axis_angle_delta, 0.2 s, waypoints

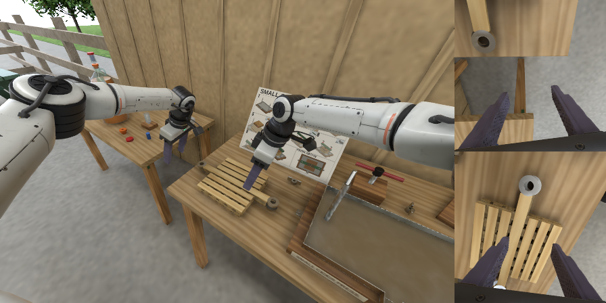R 565 96 870, 4 26 -97, -99 13 0, 70. L 609 421 839, 4 33 -94, -99 13 1, 70. Base. Head 20 38. Camera 151 29 1297, 74 27 -62, 34 -94 0

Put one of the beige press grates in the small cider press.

right position: 0.0 0.1 0.0; rotation: -0.50 -0.44 0.74 0.3
left position: 0.0 0.0 0.0; rotation: 0.29 -0.58 0.76 0.7
base: 0.0 0.0 -4.8
